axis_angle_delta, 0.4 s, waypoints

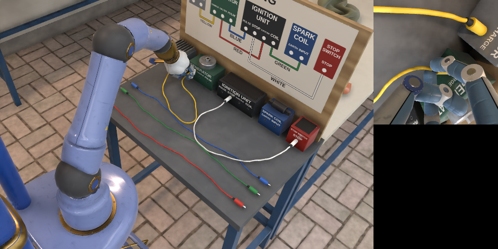R 640 170 36, 55 0 -84, 84 0 55, 16, tips 0 28 102, 9 -4 144, -8 -4 144. Base. Camera -163 -534 910, 52 44 -73, 69 -72 5

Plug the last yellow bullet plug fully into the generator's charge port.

position: 0.8 0.0 0.0; rotation: 0.35 -0.93 0.13 0.4; gripper: 0.1; thumb: 0.0 0.0 -0.1; index: -1.1 0.9 -0.2; middle: 1.0 1.0 -0.1
